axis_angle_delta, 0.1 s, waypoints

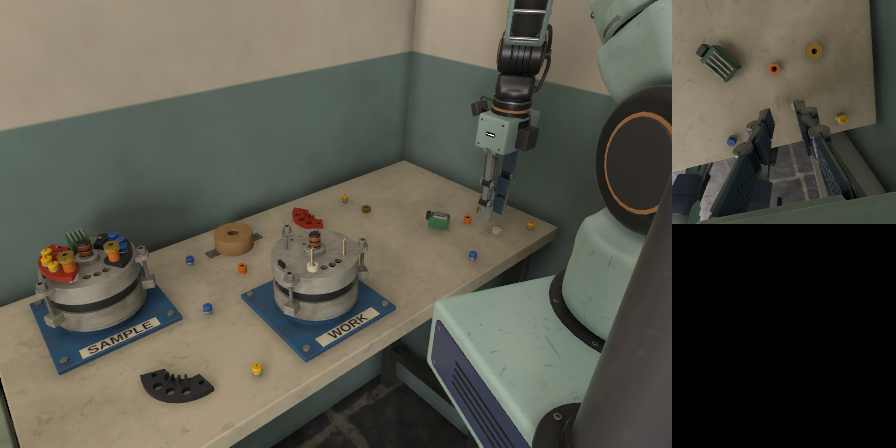R 487 -174 63, -1 0 -100, 36 -93 -1, 29. Base. Camera -203 349 513, 82 -25 -52, -29 -96 0

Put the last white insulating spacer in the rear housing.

position: 0.6 -1.4 -0.4; rotation: -0.03 -0.40 0.92 1.0
base: 0.0 0.0 0.0
